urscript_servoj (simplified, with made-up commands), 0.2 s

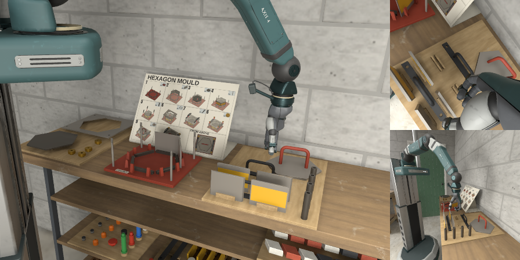R joints -2 73 70 37 -57, 605 -3 163, -31 -51 -80, 42 68 -60, 23, tips 15 36 124, 24 74 97, 5 75 103. Torso joints 965. Base. Camera 96 -760 553, 32 88 -35, 94 -33 3
servoj([-0.0320, 1.2759, 1.2298, 0.6372, -0.9910])
rq_move(193)
set_thumb([0.015, 0.036, 0.124])
set_index([0.024, 0.074, 0.097])
set_middle([0.005, 0.075, 0.103])
set_torso([0.965])
set_base([0.000, 0.000, 0.0000])

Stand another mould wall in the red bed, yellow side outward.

servoj([0.0009, 1.3505, 1.1332, 0.6597, -0.9201])
set_index([0.024, 0.073, 0.097])
set_middle([0.005, 0.074, 0.103])
set_base([0.000, 0.000, 0.0002])
